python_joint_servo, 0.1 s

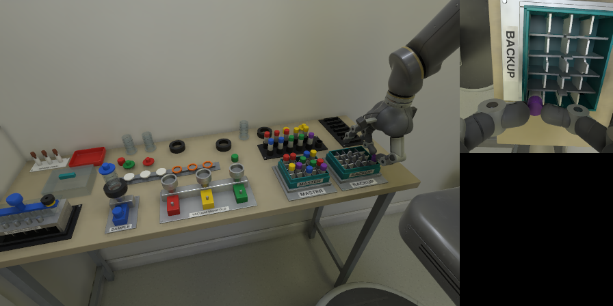R joints -33 9 -27 141 -3 36 -9, 390 35 66, 1 -2 -100, 100 2 1, 10, tips 0 -19 158, 30 100 173, 0 15 160, -30 100 173. Torso joints 721. Base. Camera -103 547 554, 77 -12 -62, -18 -98 -4
arm.servo_j([-0.583, 0.160, -0.477, 2.459, -0.057, 0.622, -0.158])
arm.gripper.move(0.010)
arm.move_thumb(0.000, -0.019, 0.158)
arm.move_index(0.030, 0.100, 0.173)
arm.move_middle(0.000, 0.015, 0.160)
arm.move_ring(-0.030, 0.100, 0.173)
torso.move(0.721)
base.move(0.000, 0.000, 0.000)

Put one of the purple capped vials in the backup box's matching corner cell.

arm.servo_j([-0.582, 0.157, -0.477, 2.460, -0.057, 0.622, -0.158])
arm.gripper.move(0.000)
arm.move_thumb(0.000, -0.017, 0.157)
arm.move_index(0.030, 0.100, 0.174)
arm.move_middle(0.000, 0.011, 0.158)
